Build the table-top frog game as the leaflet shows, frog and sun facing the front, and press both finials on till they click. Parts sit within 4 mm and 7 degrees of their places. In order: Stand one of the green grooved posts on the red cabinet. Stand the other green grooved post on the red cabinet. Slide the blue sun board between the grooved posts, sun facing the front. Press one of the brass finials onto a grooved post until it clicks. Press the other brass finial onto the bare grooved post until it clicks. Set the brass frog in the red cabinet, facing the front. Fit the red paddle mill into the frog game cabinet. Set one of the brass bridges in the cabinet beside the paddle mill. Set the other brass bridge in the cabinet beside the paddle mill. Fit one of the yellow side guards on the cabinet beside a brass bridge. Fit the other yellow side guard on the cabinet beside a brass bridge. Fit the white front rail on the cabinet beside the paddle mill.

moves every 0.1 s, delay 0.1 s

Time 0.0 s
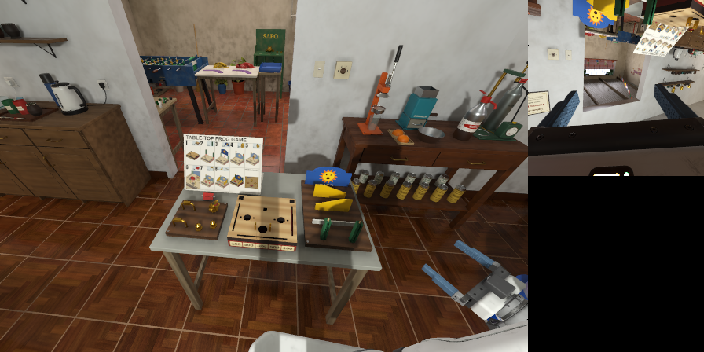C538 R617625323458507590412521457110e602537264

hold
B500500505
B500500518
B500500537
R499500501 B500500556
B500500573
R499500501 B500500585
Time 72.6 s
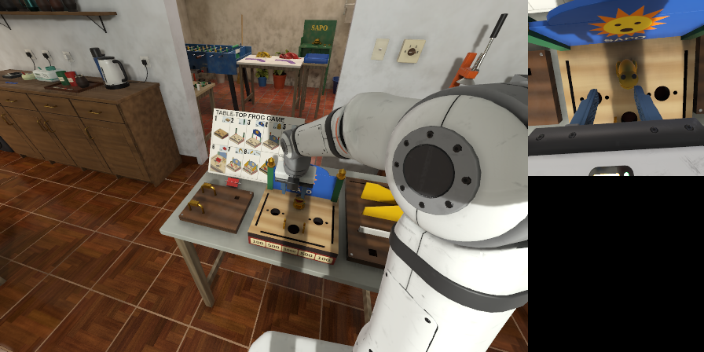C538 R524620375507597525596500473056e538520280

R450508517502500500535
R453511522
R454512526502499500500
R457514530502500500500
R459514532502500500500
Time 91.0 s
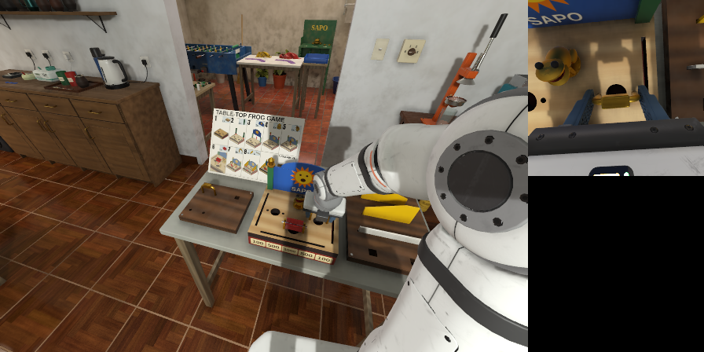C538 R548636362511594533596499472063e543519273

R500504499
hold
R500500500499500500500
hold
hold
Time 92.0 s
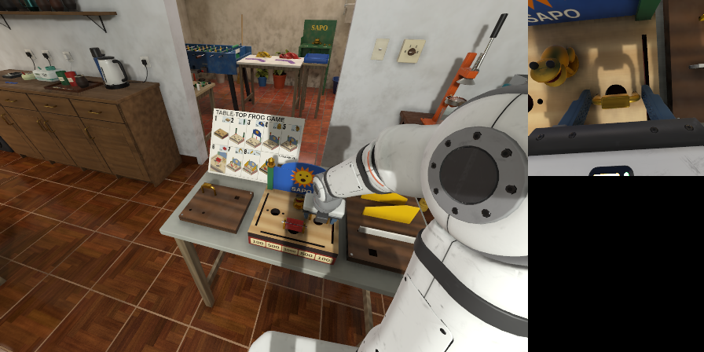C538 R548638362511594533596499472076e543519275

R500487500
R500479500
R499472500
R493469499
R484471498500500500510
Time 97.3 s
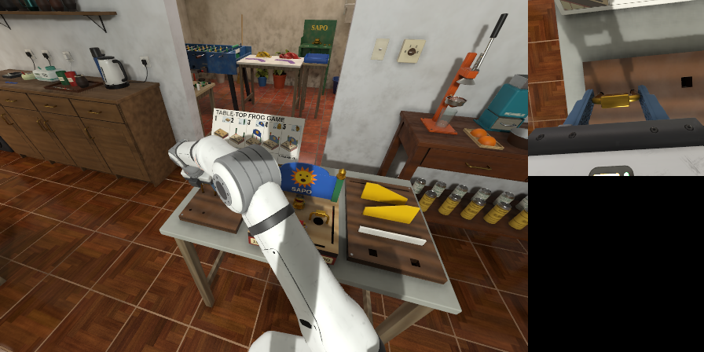C539 R446643408511593535596499472063e494556319

R526481487
R535481482
R540481479
R541483478
R541485478
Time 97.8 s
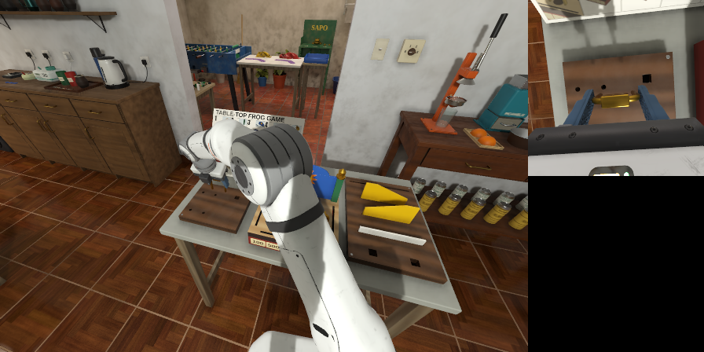C538 R461632400510593535596500472063e505542310

R541486478
R542487478
R542488478499499500500
R543490478
R543492477
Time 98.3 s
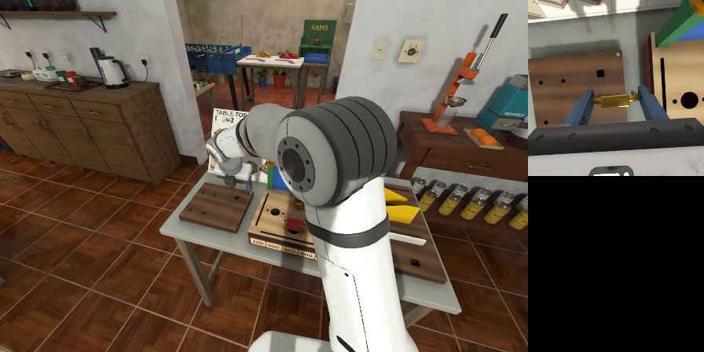C538 R484625388510593535596500472063e521528296

R542494477
R542497477
R539503479
R533510482
R522515489
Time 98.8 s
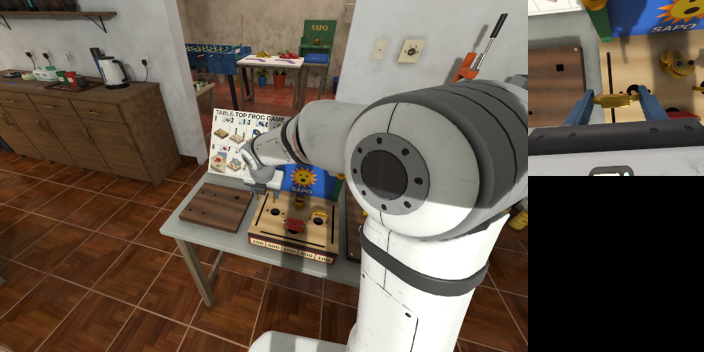C538 R506623376510593534596500473063e533521282

R511516495
R504510498
hold
hold
hold
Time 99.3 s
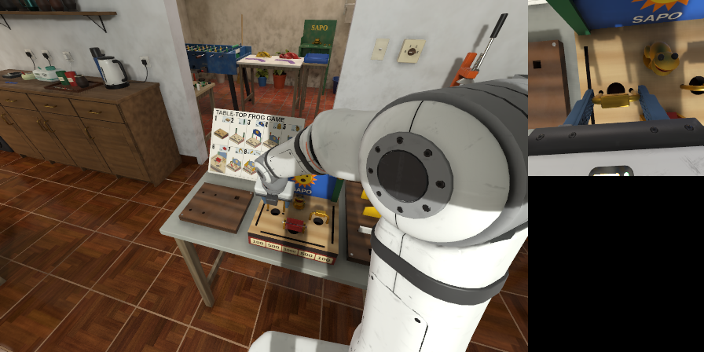C538 R513629372510593534596500473063e534521281

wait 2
R499501501
R499502502500501500500
R499503502
R500504501
R500505500
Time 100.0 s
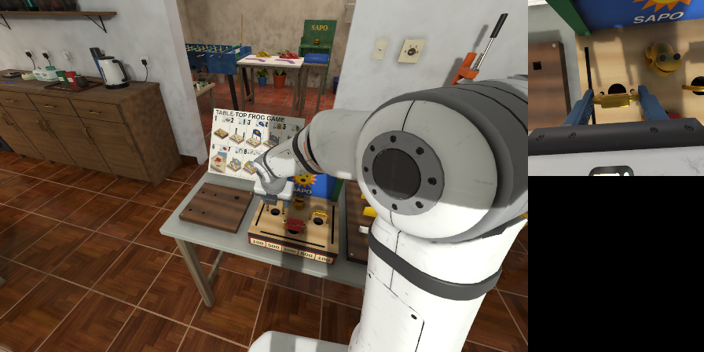C538 R512630373510593534596500472063e534521282

R500505500
R500505500
R500505500
R500505500
R500505500501500500500
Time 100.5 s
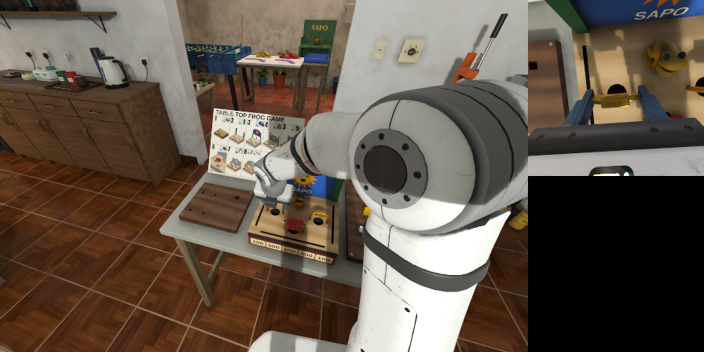C538 R512633373510593534596500472063e533522284

R500505500
R500505499
R500505499
R500505500
R500505500
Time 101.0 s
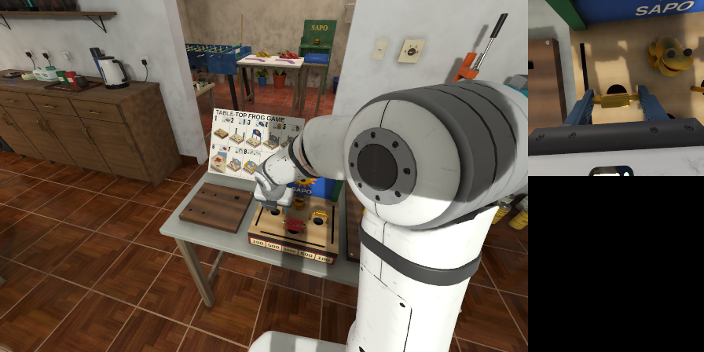C538 R512636373510593535596500472063e533522285

R500505500
R500503500
R500501500
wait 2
R500500500500500500513
hold
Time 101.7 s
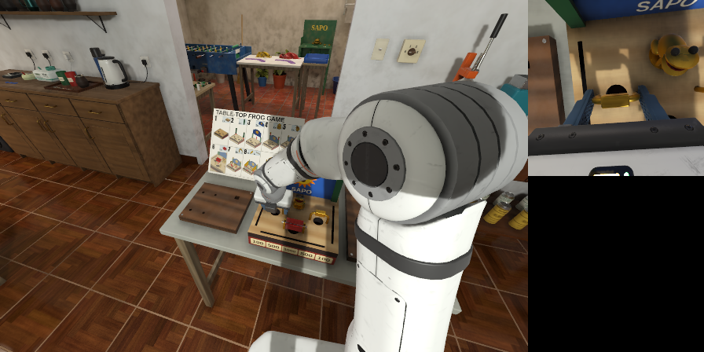C538 R512638373511593535596500472063e532522286

hold
R500498500
R500493500
R500486500
R500478500
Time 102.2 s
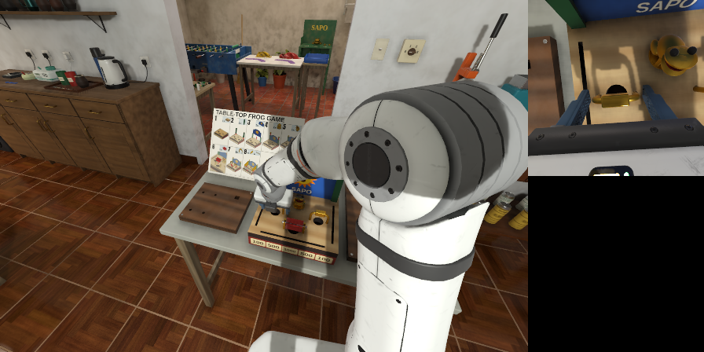C538 R512637373511593535596500472076e532522286

R502473499
R509472496500503500500
R518474492499507500460
R529479488499512500460
R538484487500517500460
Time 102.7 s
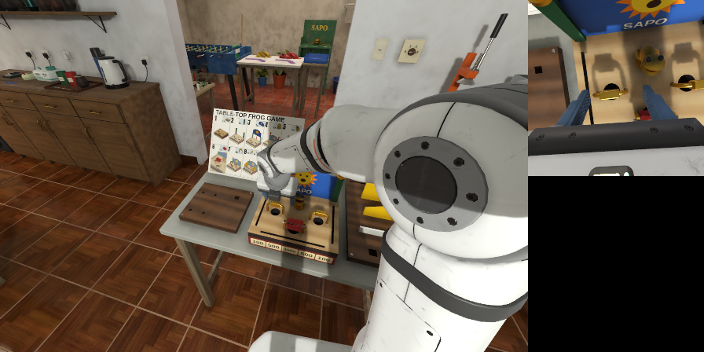C538 R516623371512593534594500467076e536520276

R543488487500519499461
R544491489499519499500
R545494492499520500500
R546496494500520500500
R546497496500519499500
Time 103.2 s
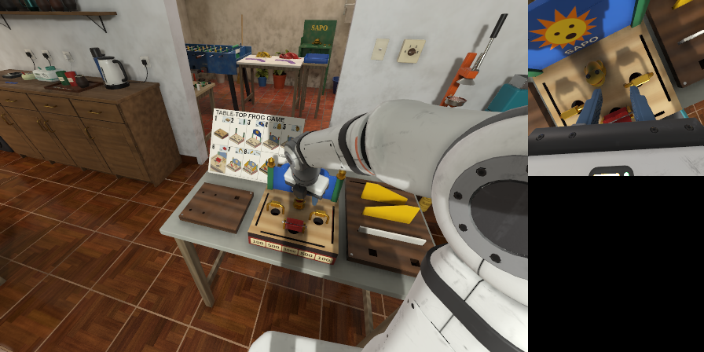C538 R539617365523594527578500437035e541518268

R546497498500519499500
R546499499500519500500
R546500501500519500500
R545500503499520499500
R545501504499520499500
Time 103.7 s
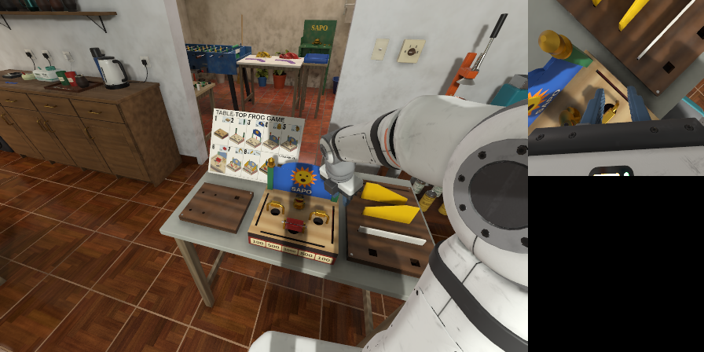C538 R564616363530594517550500413032e544518270

R545502505500519500500
R544502506500519500500
R543504508500519499500
R543506509500519499500
R543507510500519500500
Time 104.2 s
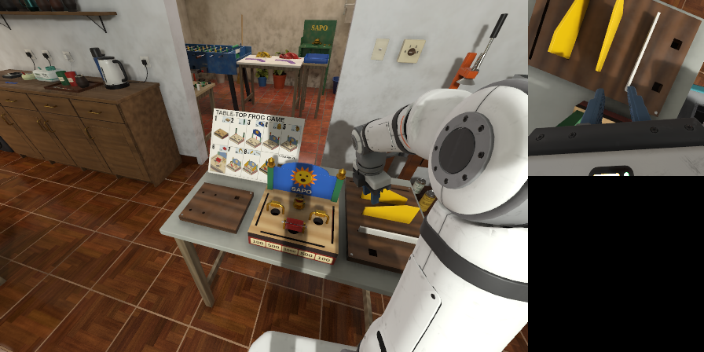C538 R589617366535594504515499401032e550521282

R542508510500519500500
R540512510500519499500
R536515510500517499500
R527516507500513500500
R518515503501508500500
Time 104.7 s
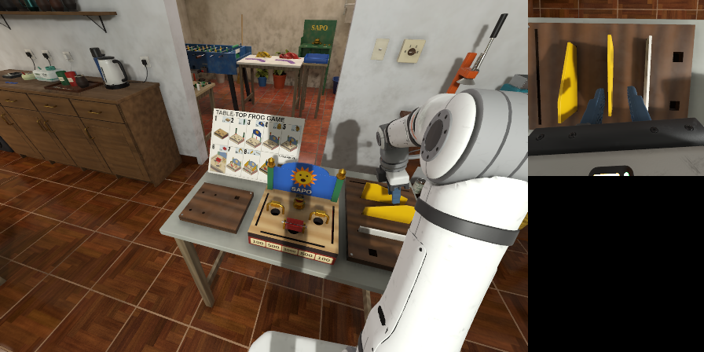C538 R611623371534594491480498402032e560528298

R508509501
R502503500500501499500
R500500500
hold
R501501500
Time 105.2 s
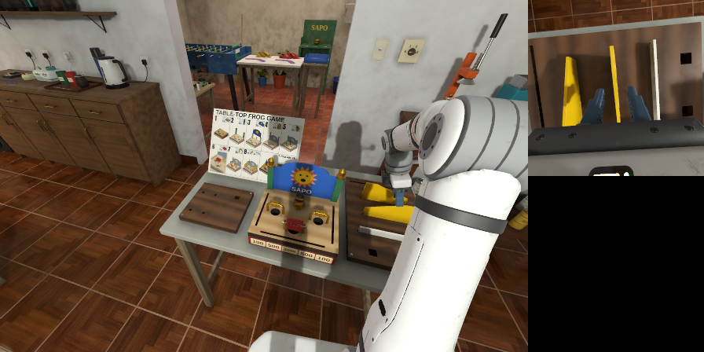C538 R616628372533594489472499404032e563530302

R503508499
R506516498501500500500
R508522498
R508523498
R507519498
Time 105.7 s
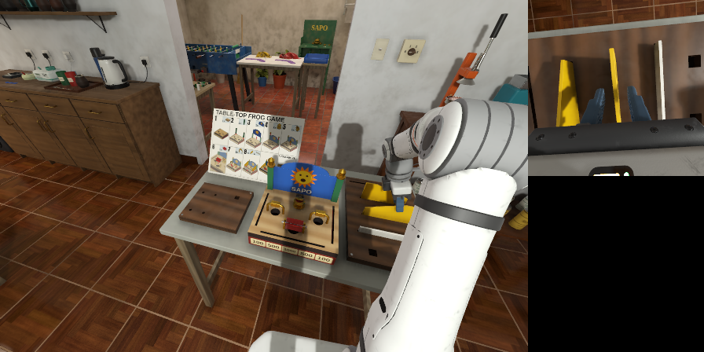C538 R619635371533594490472499404032e565532304

R505513498500499500468
R503507499
hold
hold
hold
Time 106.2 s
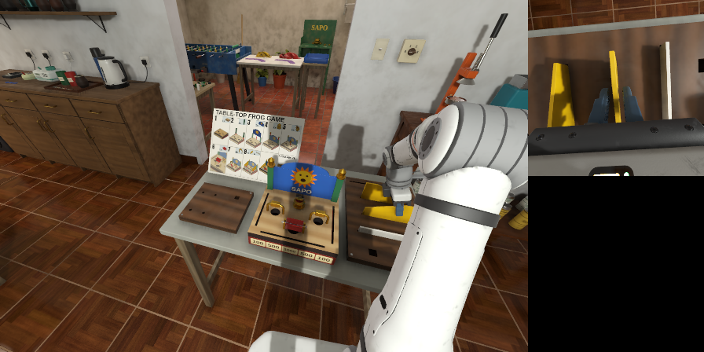C538 R621640371533594490473499404015e567534306

hold
hold
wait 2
R500496500
R500491500
R500485500
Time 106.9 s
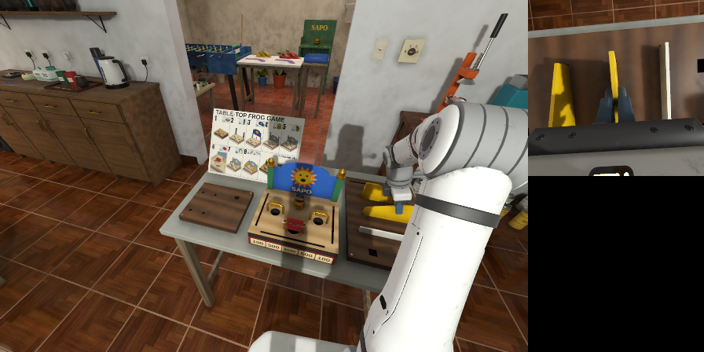C539 R620639371533594490473499404005e567534306

R500479500
R499471500500499500500
R499464499500496500500
R497456499500493500500
R495451498500490500500
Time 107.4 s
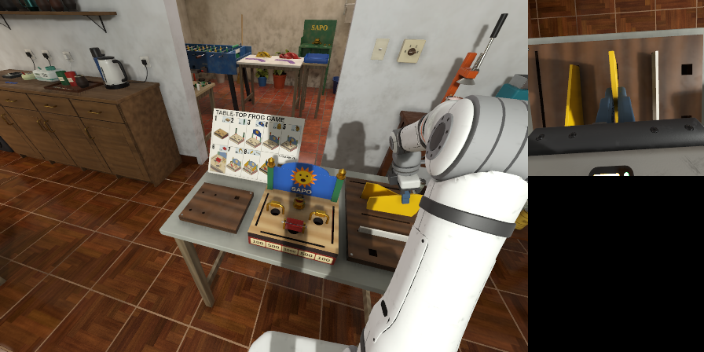C538 R620624371534594491477499403005e565530301

R492450497500488500500
R490450495500488500500
R486450494500489500500
R483451493500489500500
R480453493500488500500
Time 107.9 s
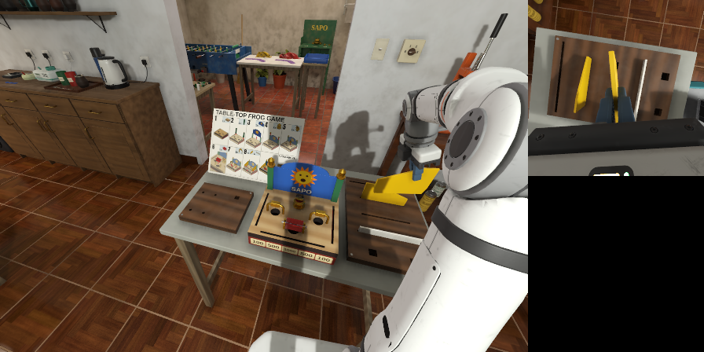C538 R614597369535594499498500400005e557523287

R477455492499488501500
R473457491499489501500
R470460490500489500500
R466463490500488500500
R463465490500488500500
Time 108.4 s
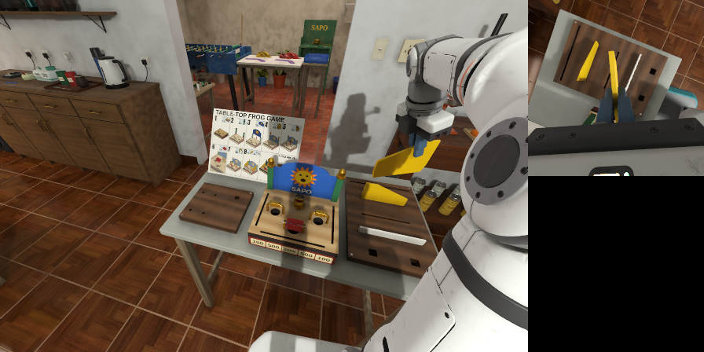C538 R600573364534594507521499402005e550519273

R460470491500488500500
R456474492500489501500
R453480494500489501500
R452485495499488500500
R450491497499488500500
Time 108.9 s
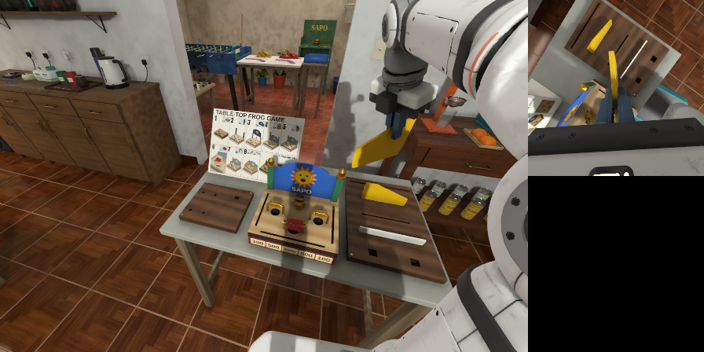C538 R576558360532594514542499409005e544517261

R448497500500488501500
R448504503500488501500
R449509505500489501500
R450514508500489501500
R452519510500488501500
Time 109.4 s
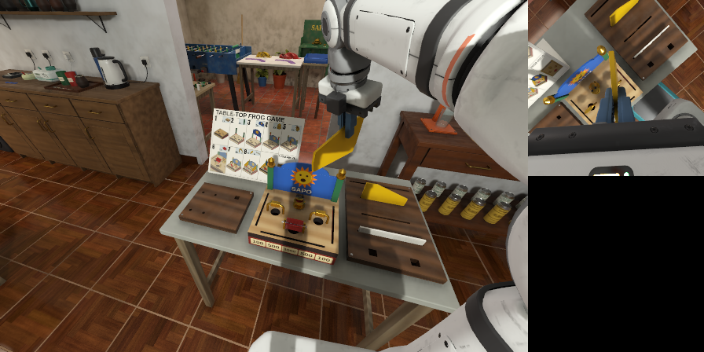C538 R548559361528594520561499421005e544517257

R455524512500488501500
R457528514500489501500
R459532516500489500500
R462535517500488500500
R466537517500488501500
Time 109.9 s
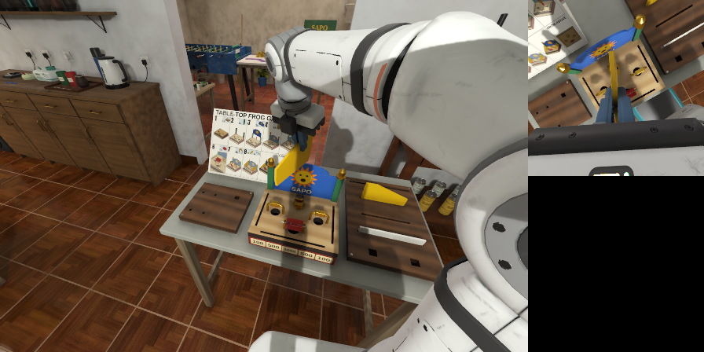C538 R524574368523594526577499436005e541518264

R469539517500488501500
R472542517500488501500
R475543517500488500500
R479545516500488500500
R482547515500489501500
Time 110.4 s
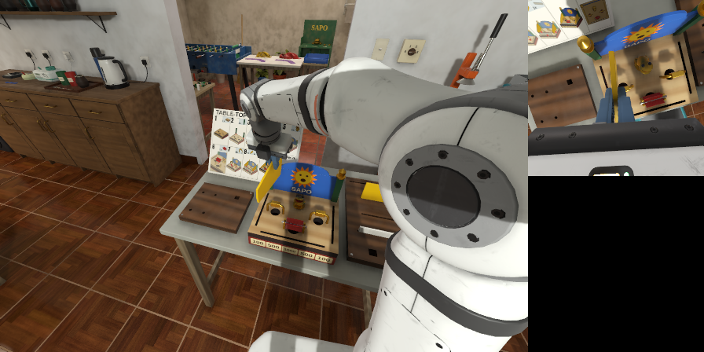C538 R509596378516594530589499455005e536519275

R487546512500489501500
R491544508500490500500
R495536504500492500500
R497526502500495500500
R499513501
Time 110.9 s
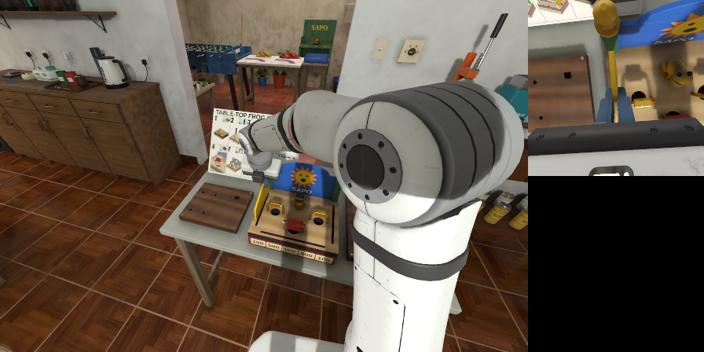C539 R503619382510594532596499472005e531523286

hold
hold
hold
R501500500501500500500
R501501500
R501502500
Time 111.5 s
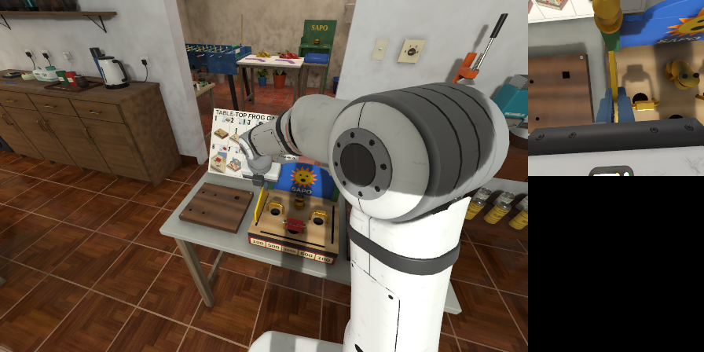C538 R503621383510594532596499472005e530523287

R500504501
R500505500
R500505500
R500504500
R500505500
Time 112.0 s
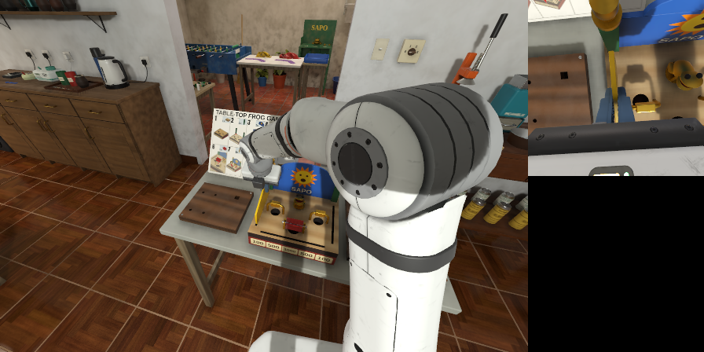C538 R503623383510594533596499472005e530523288

R500505499
R500506499500500500500
R500505500
R500505500
R500505500
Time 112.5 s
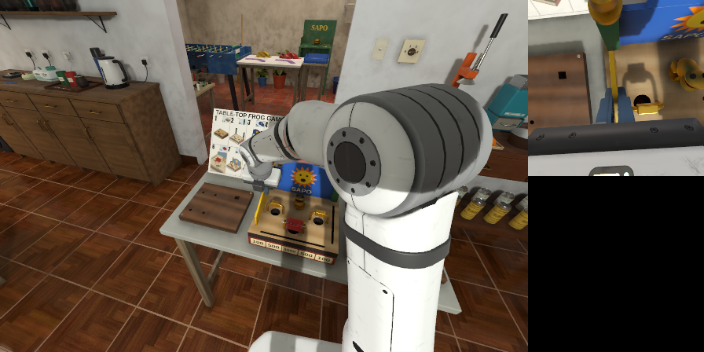C538 R503626383510594533596500472005e529524289

R500505500
R500505500
R501505500
R501503500
R500501499
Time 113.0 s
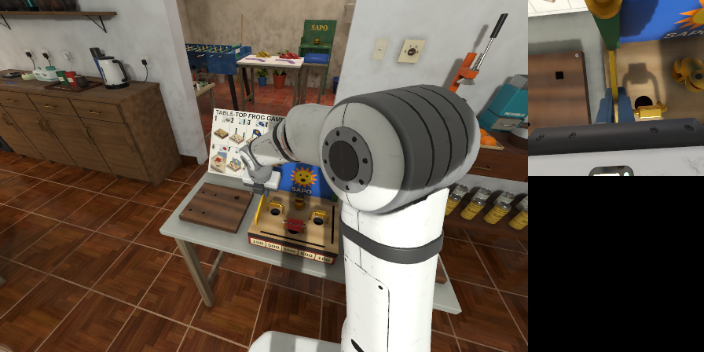C538 R503629383510594533596500472005e529524291

R500500499
hold
R500500500500500500500
hold
R500500500500500500515
